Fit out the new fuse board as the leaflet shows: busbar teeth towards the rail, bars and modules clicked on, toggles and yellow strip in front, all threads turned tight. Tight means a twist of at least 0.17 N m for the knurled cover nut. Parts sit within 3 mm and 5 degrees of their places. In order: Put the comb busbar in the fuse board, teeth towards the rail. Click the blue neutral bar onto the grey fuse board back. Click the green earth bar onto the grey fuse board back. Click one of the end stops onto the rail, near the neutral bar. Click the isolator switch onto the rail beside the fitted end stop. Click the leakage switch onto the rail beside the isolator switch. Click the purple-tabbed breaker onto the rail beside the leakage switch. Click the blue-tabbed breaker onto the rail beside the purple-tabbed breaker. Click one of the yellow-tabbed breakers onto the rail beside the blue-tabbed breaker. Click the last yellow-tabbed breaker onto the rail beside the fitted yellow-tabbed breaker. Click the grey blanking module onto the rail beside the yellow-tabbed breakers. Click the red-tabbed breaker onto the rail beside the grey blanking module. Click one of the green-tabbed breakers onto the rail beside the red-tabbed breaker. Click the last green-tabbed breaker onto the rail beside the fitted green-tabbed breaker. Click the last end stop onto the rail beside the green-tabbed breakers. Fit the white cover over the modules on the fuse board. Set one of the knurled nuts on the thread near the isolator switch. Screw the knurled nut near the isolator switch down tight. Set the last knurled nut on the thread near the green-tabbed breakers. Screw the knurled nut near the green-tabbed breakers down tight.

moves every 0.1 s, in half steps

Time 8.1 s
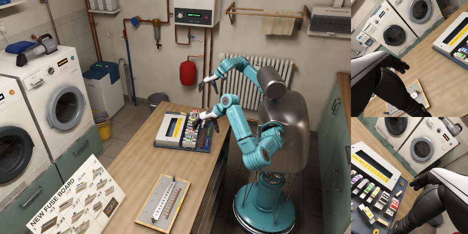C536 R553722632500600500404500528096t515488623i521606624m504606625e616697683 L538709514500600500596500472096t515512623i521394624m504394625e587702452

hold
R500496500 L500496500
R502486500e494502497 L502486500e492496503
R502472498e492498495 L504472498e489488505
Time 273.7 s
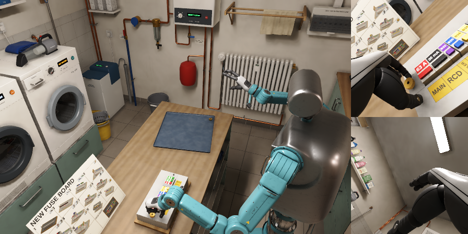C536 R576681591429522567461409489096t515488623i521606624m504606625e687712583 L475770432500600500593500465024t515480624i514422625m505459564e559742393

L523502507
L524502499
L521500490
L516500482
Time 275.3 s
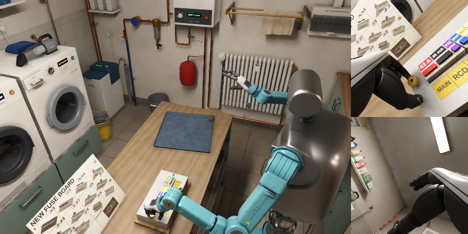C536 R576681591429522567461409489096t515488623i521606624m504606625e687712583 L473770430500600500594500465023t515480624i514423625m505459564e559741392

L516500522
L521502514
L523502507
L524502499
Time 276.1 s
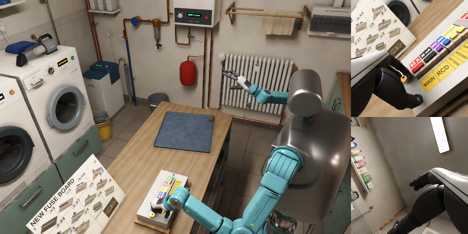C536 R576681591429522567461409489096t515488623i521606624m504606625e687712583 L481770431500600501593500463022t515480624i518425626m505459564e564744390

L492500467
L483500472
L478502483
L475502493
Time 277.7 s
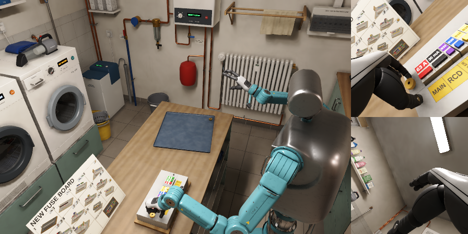C536 R576681590429522567461409489096t515488623i521606624m504606625e687712583 L475770432500600500593500464024t515480624i514422626m505459564e559742393

L523502507
L524502499
L523502490
L516502482
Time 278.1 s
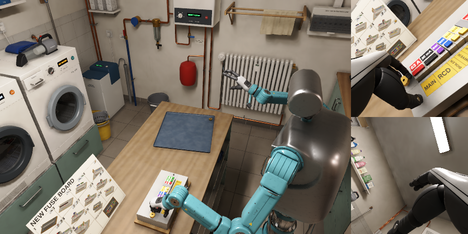C536 R576681591429522567461409489096t515488623i521606624m504606625e687712583 L479770432500600501593500464024t515480624i516423626m505459564e563743391

L509500477
L501500472
L492500467
L483500472
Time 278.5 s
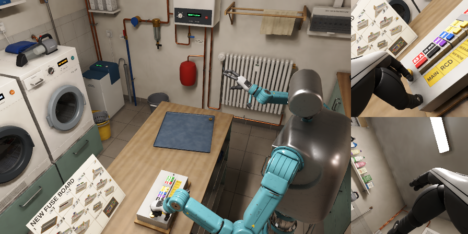C536 R576681590429522567461409489096t515488623i521606624m504606625e687712583 L480770427500600501593500464020t515480624i516431625m505459564e564743389

L480502484
L477502493
L476502499
L477502510
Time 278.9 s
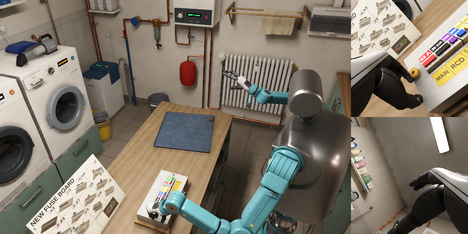C536 R576680590429522567461409489096t515488623i521606624m504606625e687712583 L476770425500600500593500464018t515480624i516434624m505459564e562741389

L480502518
L487502525
L497500532
L506500533
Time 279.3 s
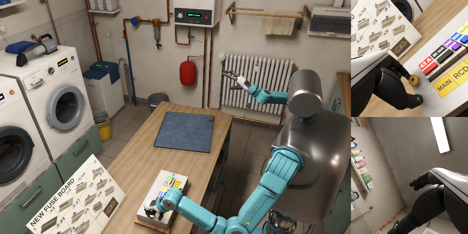C536 R576681590429522567461409489096t515488623i521606624m504606625e687712583 L473770430500600500594500465023t515480624i514423625m505459564e559741392

L514500524
L521500514
L523502507
L522502500
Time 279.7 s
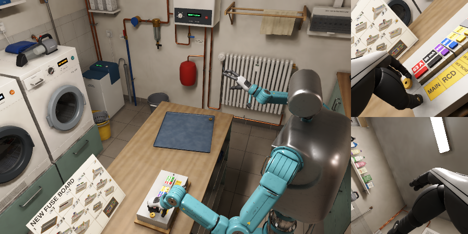C536 R576681591429522567461409489096t515488623i521606624m504606625e687712583 L477770433500600501593500464025t515480624i515421626m505459564e560742392

L521500494
L514500498
L506498503
L500490502
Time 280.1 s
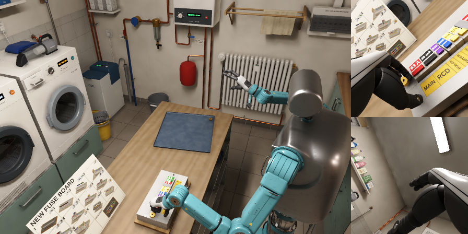C536 R576681590429522567461409489096t515488623i521606624m504606625e687712583 L479769433500600500593500464022t515480624i515426625m505459564e562743391

L494482499500494500500
L464484494500464500500
L439490491500434500500
L454500495500424500500
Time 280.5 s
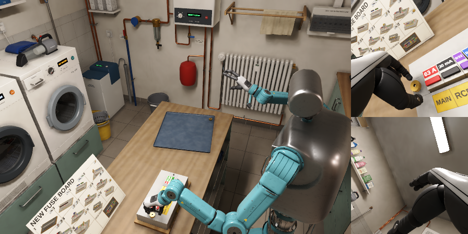C536 R576681590429522567461409489096t515488623i521606624m504606625e687712583 L471767432500600501600500495022t515480624i515427625m505459564e558743398

L482506498498432500500
L498514500498458502500
L502520500500484502500
L500516500
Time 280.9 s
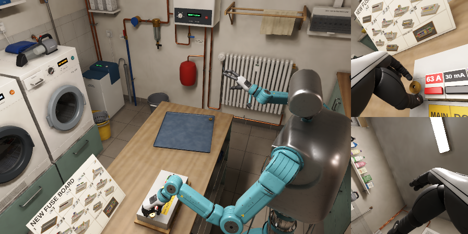C536 R576681590429522567461409489096t515488623i521606624m504606625e687712583 L470770431500600501598500521022t515480624i515427625m505459564e557744406

hold
hold
hold
L502500500498500500500t500496500i500504500m501497510
hold
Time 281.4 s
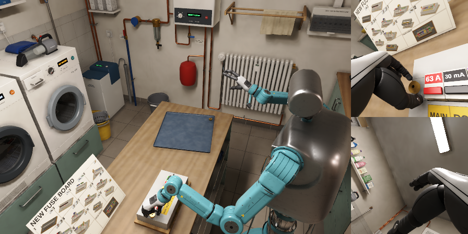C536 R576681590429522567461409489096t515488623i521606624m504606625e687712583 L470770432500600500598500521021t515479624i515427625m505459566e557744406

L502500502t500496500i500504500
Lt500496500i500504500
Lt500496500i500504500
Lt500496500i500504500m500500501
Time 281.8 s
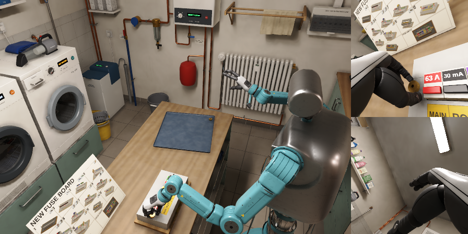C536 R576681590429522567461409489096t515488623i521606624m504606625e687712583 L471770432500600500598500521015t515474624i515432625m506457574e557745406

Lt500496500i500504500
Lt500496500i500504500
Lt500496500i499500500
Lt500496500i500499500
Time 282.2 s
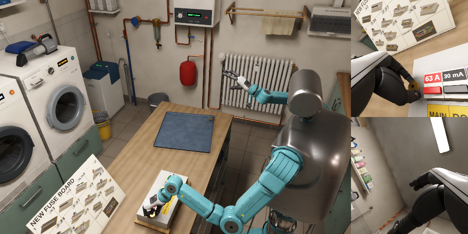C536 R576681590429522567461409489096t515488623i521606624m504606625e687712583 L471770432500600500598500521010t515470625i515433626m506457574e557744406

Lt501495498i501507498
L500500500500502498500t501484495i503519494m500500497
L498500500500512498500t503474489i505529488
L500500500500522500500t503472488i505531487m500500497
L500500498500528500500m500500497
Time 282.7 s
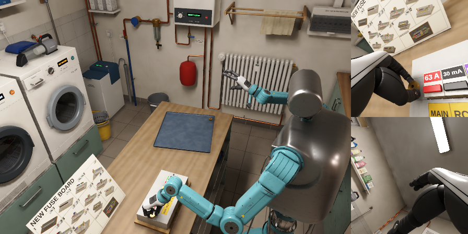C536 R576681590429522567461409489096t515488623i521606624m504606625e687712583 L470770432500600499599500513006t516468624i515436625m506457571e557744404

L500500500500528500500m500500497
L500500500500528500500i505529487m500500497
L500500500502528500500m500500497
L500500500500528500500
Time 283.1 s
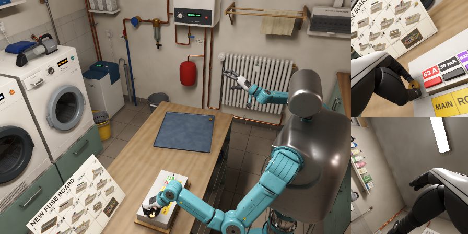C536 R576681590429522567461409489096t515488623i521606624m504606625e687712583 L470770431500600500600500492006t518468624i515437625m506456568e557743399

L500500500500528500500t500472488m500500497
L500500500500528500500
L500500500500526500500t499472488m500500497
L500500500500518500500
